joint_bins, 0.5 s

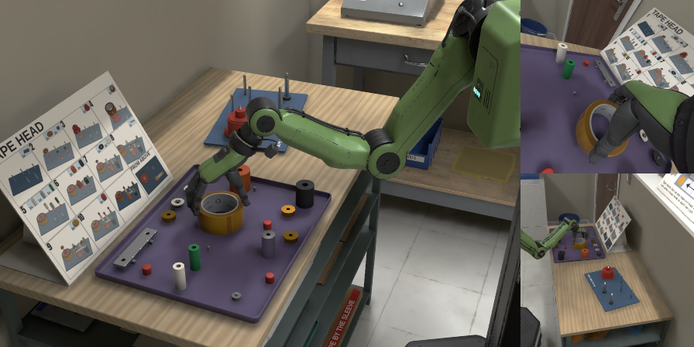R joints 31 -4 89 -83 -6, 631 -115 53, -1 0 -100, 99 12 -1, 96, tips 15 -12 123, 21 100 125, 4 102 125, -13 98 122. Torso joints 687. Base. Camera 671 1121 918, -9 -84 -54, -99 12 -2

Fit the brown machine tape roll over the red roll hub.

136 128 138 109 129 219 128 128 128 128 129 128 128 128 128 128 128 128 128 128 128 128
